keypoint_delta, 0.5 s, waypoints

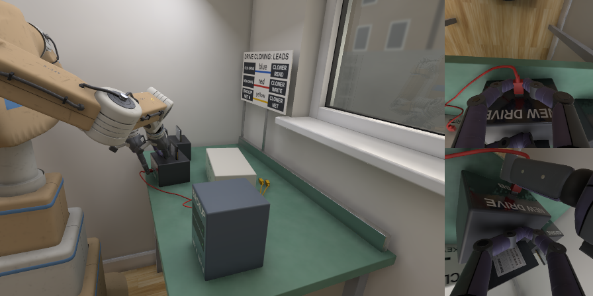R -217 345 889, -5 77 63, -74 -45 50, 0, tips 0 2 142, 0 10 147. L -270 398 866, 26 96 13, -45 0 89, 9, tips 0 12 145, 0 -13 146. Base. Camera 446, 1 33 95, 100 -4 0

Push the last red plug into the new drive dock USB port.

R498511500501504496501505496t500515491i500460473 L509500504505500492497500509t500476487i500537477
